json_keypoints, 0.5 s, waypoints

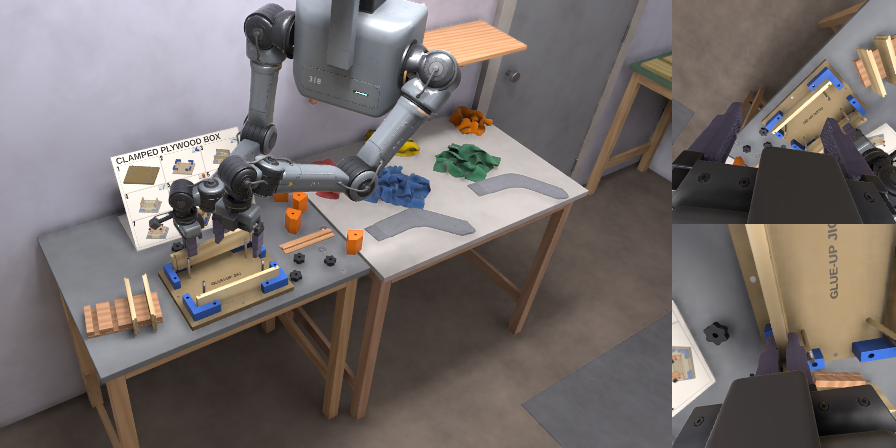R 385 -304 101, -4 3 -100, 54 84 1, 11. L 532 -54 352, 1 0 -100, 0 -100 0, 94. Base. Camera 1544 558 1420, -72 -26 -64, -40 91 8
{"right": {"points": [389.9, -308.1, 221.0, 376.6, -317.1, 101.0, 393.6, -290.9, 101.2]}, "left": {"points": [531.3, -53.5, 471.9, 531.9, -110.9, 352.1, 531.9, 3.1, 351.7]}, "base": [0.0, 0.0, 0.000]}

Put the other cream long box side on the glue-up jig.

{"right": {"points": [381.8, -306.4, 201.6, 376.5, -314.5, 81.6, 387.4, -297.5, 81.6]}, "left": {"points": [531.6, -53.6, 471.6, 532.2, -111.0, 351.8, 532.2, 3.0, 351.4]}, "base": [0.0, -0.2, 0.000]}
